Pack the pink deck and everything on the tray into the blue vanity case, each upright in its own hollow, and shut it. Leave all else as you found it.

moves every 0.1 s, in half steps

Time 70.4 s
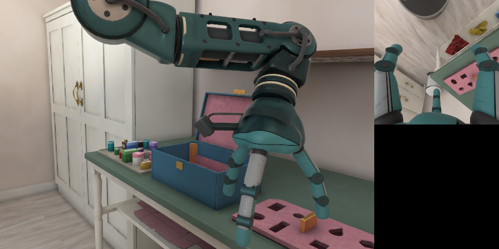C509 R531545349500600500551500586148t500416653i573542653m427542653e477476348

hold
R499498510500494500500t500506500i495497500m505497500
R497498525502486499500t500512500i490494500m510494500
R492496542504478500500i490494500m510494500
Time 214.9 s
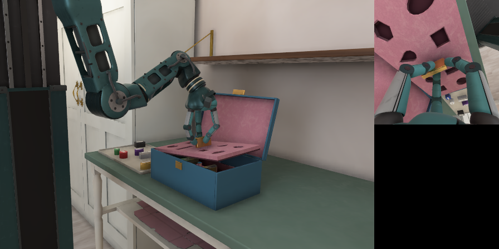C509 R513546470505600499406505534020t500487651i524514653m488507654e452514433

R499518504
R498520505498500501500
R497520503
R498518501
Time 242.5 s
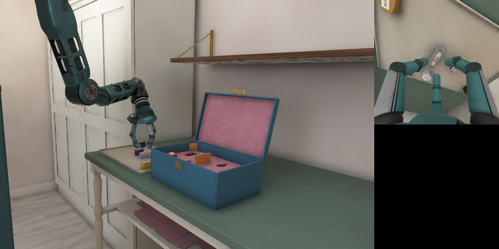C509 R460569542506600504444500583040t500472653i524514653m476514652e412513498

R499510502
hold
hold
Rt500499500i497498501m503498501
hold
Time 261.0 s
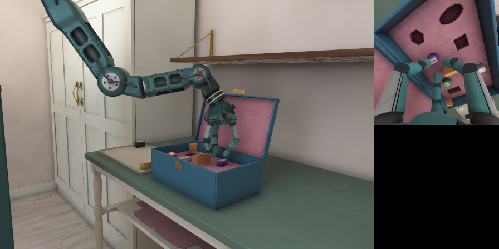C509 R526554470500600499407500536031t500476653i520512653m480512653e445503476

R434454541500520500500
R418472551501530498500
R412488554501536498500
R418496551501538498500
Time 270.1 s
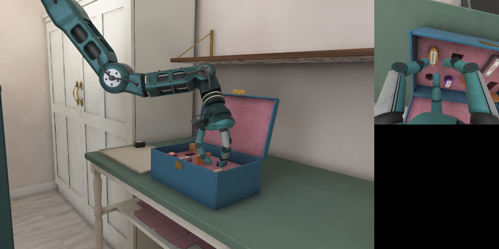C509 R524554449507600501465501594033t500474652i521512652m479512652e448501471

R462466578500498500500
R455480590497496500500t500499500
R454490595499494502500
R454496595499494502500
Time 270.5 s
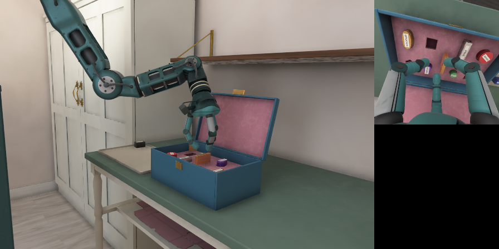C509 R516549465508600500464503593035t500474652i522513652m478513653e440506479

R455498593499494502500
R454500595499494502500
R455500596499494502500
R455500596499494502500
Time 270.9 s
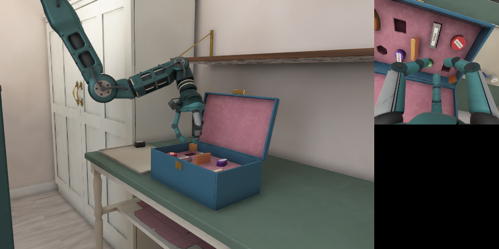C509 R505549488507600499459504591036t500473652i523513652m477513653e432509487

R457502594500494500500
R455504593500494500500
R454508595499494502500
R454512595499494502500
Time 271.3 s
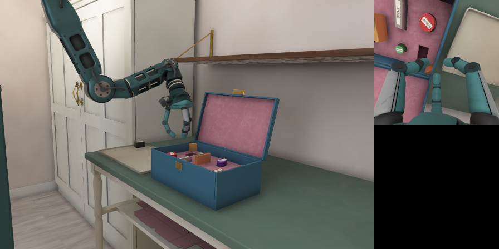C509 R495550509507600498455505589036t500473652i523513652m477513653e428510494

R455518593499494502500
R456522591500494503500
R456526591500494503500
R456526591500494500500
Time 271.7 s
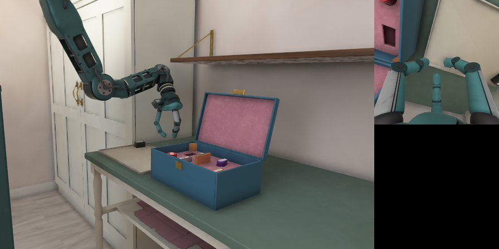C509 R486554527507600497451506587036t500473652i523513652m477513653e425509502

R456528591500496500500
R459532588500496500500
R461540580
R471548559502498501500
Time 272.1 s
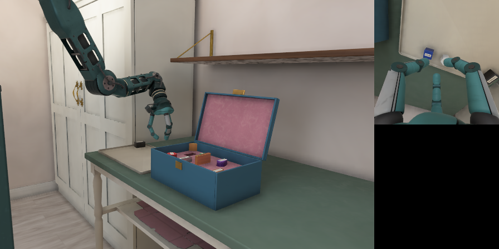C509 R477560546507600496449507585036t500473652i523513652m477513653e424505512

R484552534
R494540513
R497518503
hold
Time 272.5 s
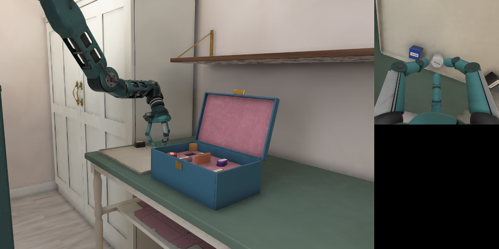C509 R474570552506600496448506585036t500473652i523513652m477513653e424503515

R500500500
hold
R501506498
R501512498499498502500
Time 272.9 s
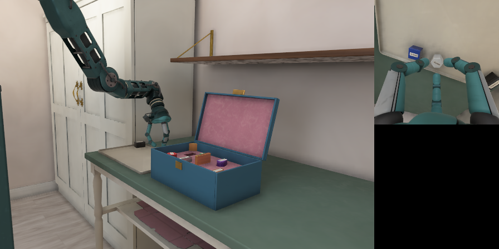C509 R474571552506600497448506585036t500473652i523513652m477513653e424503515

R503520500
R502526501500498500500
R500526500
R500522500
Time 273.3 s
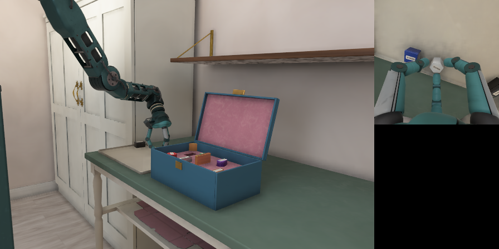C509 R474575553506600496447506585036t500473652i523513652m477513653e425502517

R500514500
hold
hold
hold
Rt500505500i496498500m505497500
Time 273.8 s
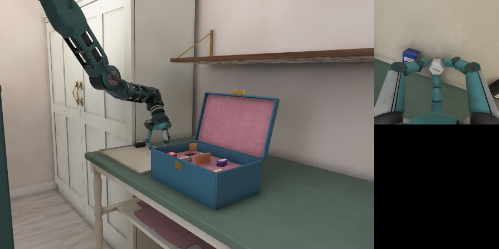C509 R474577553506600496447506585036t500473652i523513652m477513653e426501517

hold
hold
Rt500505500i496498500m505497500
Ri496498500m505497500
Rt500499500m501500500
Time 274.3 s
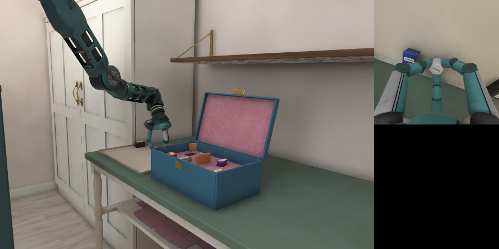C509 R474577553506600496447506585025t500479653i519511652m482510653e426501517

Rt500502498i496498498m504497497
Rt500506497i493496496m509495495
Rt500509496i491495495m510494494
Rt500506498i493496497m508495497
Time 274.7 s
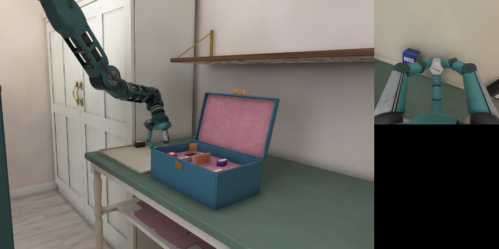C509 R474577553506600496447506585024t500479652i518510652m483510652e426501517

R501490498
R503470497
R509450487m508495496
R520434470
